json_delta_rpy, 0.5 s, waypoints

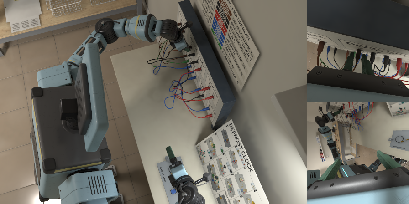R 407 -232 388, 2 84 -55, 23 -54 -81, 110. L 664 327 264, 48 0 -88, 1 -100 1, 23. Base. Camera 257 -527 1623, 10 41 -91, 96 -29 -2

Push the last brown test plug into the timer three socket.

{"right": {"position": {"x": -0.1, "y": 0.1, "z": 0.0}}, "left": {"position": {"x": -10.6, "y": -0.7, "z": 6.8}, "rotation": {"roll": -0.1, "pitch": -0.9, "yaw": 0.0}}, "base": {"forward": 0.2, "left": 0.0, "turn_left": 0.0}}
